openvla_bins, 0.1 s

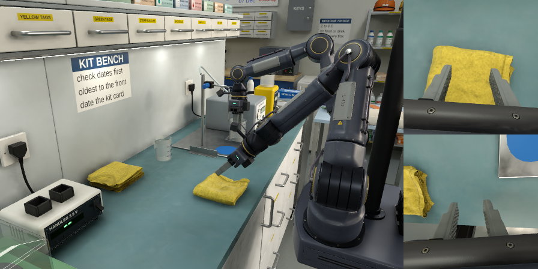R 148 -26 1282, -3 99 16, 43 -13 90, 34. L 74 120 1082, -63 58 52, 46 -26 85, 53. Base. Camera 567, 1 -94 -33

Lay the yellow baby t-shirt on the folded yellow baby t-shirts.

128 128 128 128 128 128 79 131 128 135 128 128 129 123 128 128 128
